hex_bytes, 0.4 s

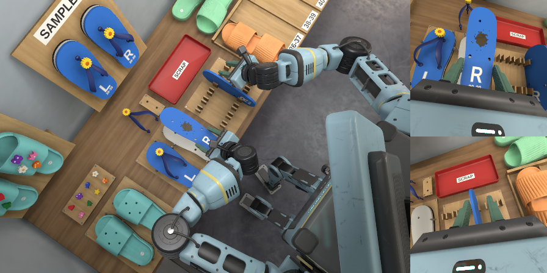R 78 950 407, -56 71 42, 60 0 80, 36. L 1 964 149, -61 67 43, 58 0 82, 63. Base. Camera 1101, 0 99 16, 100 0 0

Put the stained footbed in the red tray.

800800800800800800ACA800800800800800800741AD78EC5C9
